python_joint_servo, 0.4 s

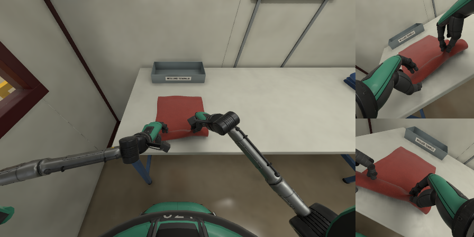R joints 12 26 -29 118 17 -70 39, 457 -79 849, 1 25 -97, 100 8 3, 1, tips 15 37 125, 23 52 126, 7 55 125, -10 42 56, -22 42 51. L joints 44 54 -80 126 -2 -55 89, 419 64 845, 21 -27 -94, -96 11 -25, 36, tips 15 -21 124, 24 -72 125, 7 -73 125, -10 -41 66, -22 -39 60. Torso joints 291. Base. Head 0 46. Camera 114 0 1341, 64 0 -77, 0 -100 0
right.servo_j([0.210, 0.459, -0.502, 2.052, 0.296, -1.215, 0.673])
right.gripper.move(0.001)
right.move_thumb(0.015, 0.037, 0.125)
right.move_index(0.023, 0.052, 0.126)
right.move_middle(0.007, 0.055, 0.125)
right.move_ring(-0.010, 0.042, 0.056)
right.move_little(-0.022, 0.042, 0.051)
left.servo_j([0.771, 0.947, -1.396, 2.200, -0.032, -0.961, 1.553])
left.gripper.move(0.036)
left.move_thumb(0.015, -0.021, 0.124)
left.move_index(0.024, -0.072, 0.125)
left.move_middle(0.007, -0.073, 0.125)
left.move_ring(-0.010, -0.041, 0.066)
left.move_little(-0.022, -0.039, 0.060)
torso.move(0.291)
base.move(0.000, 0.000, 0.000)
head.move(-0.001, 0.799)

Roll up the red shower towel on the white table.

right.gripper.move(0.000)
right.move_thumb(0.018, 0.063, 0.115)
right.move_index(0.020, 0.039, 0.121)
right.move_middle(0.006, 0.045, 0.120)
right.move_ring(-0.011, 0.042, 0.056)
right.move_little(-0.021, 0.041, 0.052)
left.servo_j([0.736, 0.916, -1.393, 2.183, -0.112, -1.002, 1.600])
left.gripper.move(0.029)
left.move_thumb(0.015, -0.028, 0.123)
left.move_index(0.024, -0.069, 0.125)
left.move_middle(0.006, -0.070, 0.124)
left.move_little(-0.021, -0.039, 0.059)
